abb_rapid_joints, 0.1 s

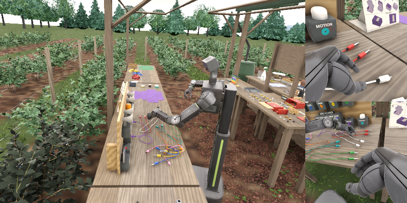R joints 102 118 -111 114 132 -72 -13, 269 -378 1021, -36 67 -65, 93 33 -17, 21, tips 12 23 105, 18 56 105, 3 57 105, -10 57 102, -23 58 92. L joints 41 11 -52 68 49 -37 50, 601 -64 850, -9 -72 -69, -99 4 10, 11, tips 12 -23 105, 13 -57 105, 5 -36 62, -8 -34 55, -18 -33 50. Torso joints 760. Base. Camera 108 1770 1739, 24 -90 -35, -96 -28 5
T_ROB_R: MoveAbsJ [102.4,118.3,-110.9,114.4,131.7,-71.7,-13.0], vmax, fine, tool0;
T_ROB_R: g_MoveTo 21.1;
T_ROB_R: Set_thumb [12.2,22.5,104.6];
T_ROB_R: Set_index [17.6,55.8,105.1];
T_ROB_R: Set_middle [3.4,56.5,104.8];
T_ROB_R: Set_ring [-10.4,56.8,102.3];
T_ROB_R: Set_little [-23.2,58.1,91.8];
T_ROB_L: MoveAbsJ [40.9,11.4,-52.0,67.7,48.9,-37.2,50.2], vmax, fine, tool0;
T_ROB_L: g_MoveTo 11.4;
T_ROB_L: Set_thumb [12.0,-22.5,104.7];
T_ROB_L: Set_index [12.6,-56.8,105.2];
T_ROB_L: Set_middle [4.8,-36.3,62.0];
T_ROB_L: Set_ring [-8.3,-33.7,55.3];
T_ROB_L: Set_little [-18.0,-33.0,50.2];
Set_torso [760.2];
Set_base [0.0,0.0,0.0];

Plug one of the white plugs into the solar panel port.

T_ROB_R: MoveAbsJ [102.4,118.3,-110.9,114.5,131.7,-71.7,-13.0], vmax, fine, tool0;
T_ROB_R: g_MoveTo 21.2;
T_ROB_R: Set_index [17.6,56.2,105.1];
T_ROB_R: Set_middle [3.4,56.7,104.9];
T_ROB_R: Set_ring [-10.5,56.9,102.3];
T_ROB_R: Set_little [-23.1,58.5,91.8];
T_ROB_L: MoveAbsJ [43.0,7.4,-54.8,62.4,47.9,-34.0,44.4], vmax, fine, tool0;
T_ROB_L: Set_thumb [11.6,-22.1,104.6];
T_ROB_L: Set_index [12.4,-56.8,105.4];
T_ROB_L: Set_middle [4.7,-36.5,62.2];
T_ROB_L: Set_ring [-8.3,-34.1,55.0];
T_ROB_L: Set_little [-17.8,-33.0,50.3];
